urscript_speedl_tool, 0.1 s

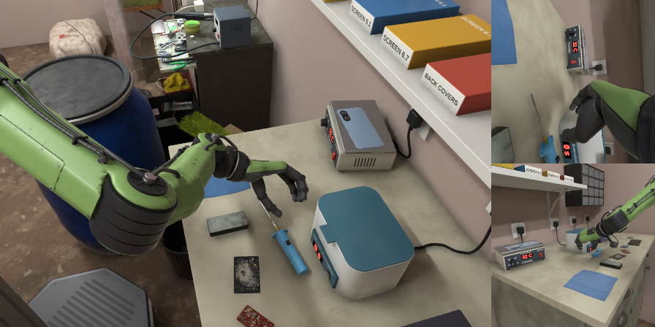R 89 667 528, 51 72 -47, 75 -10 65, 42, tips 15 18 125, 21 75 126, 4 75 125, -12 77 122. Camera 728, 0 71 70, 100 0 0

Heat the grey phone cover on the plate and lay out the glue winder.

speedl(in_tool([-0.067, -0.095, 0.069, 0.29, -0.18, 0.28]), a=5)
rq_move(142)
set_thumb([0.000, 0.000, 0.000])
set_index([0.000, 0.000, 0.000])
set_middle([0.000, 0.000, 0.000])
set_ring([0.000, 0.000, 0.000])
